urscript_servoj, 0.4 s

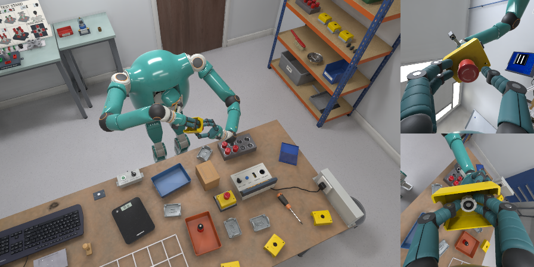R joints 101 49 -47 84 -67 78 -163, 507 11 439, 6 70 -72, 68 49 54, 19, tips 0 -18 144, 12 18 146, -12 18 146. L joints 57 37 -34 80 5 61 77, 511 45 408, -8 -75 66, -6 -66 -75, 52, tips 0 35 145, 12 -34 147, -12 -34 147. Torso joints 468. Base. Camera 1306 -321 1564, -53 25 -81, 41 91 1
servoj([1.7699, 0.8632, -0.8138, 1.4645, -1.1619, 1.3626, -2.8455]) # right
rq_move(217) # right
set_thumb([0.000, -0.018, 0.144]) # right
set_index([0.012, 0.018, 0.146]) # right
set_middle([-0.012, 0.018, 0.146]) # right
servoj([0.9862, 0.6497, -0.5865, 1.4010, 0.0889, 1.0687, 1.3416]) # left
rq_move(150) # left
set_thumb([0.000, 0.035, 0.145]) # left
set_index([0.012, -0.034, 0.147]) # left
set_middle([-0.012, -0.034, 0.147]) # left
set_torso([0.468])
set_base([0.000, 0.000, 0.0000])

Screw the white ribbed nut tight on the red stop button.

rq_move(247) # right
set_thumb([0.000, 0.018, 0.123]) # right
set_index([0.012, -0.012, 0.131]) # right
set_middle([-0.012, -0.012, 0.131]) # right
servoj([1.0334, 0.7062, -0.7548, 1.4141, 0.3471, 1.0918, 1.9760]) # left
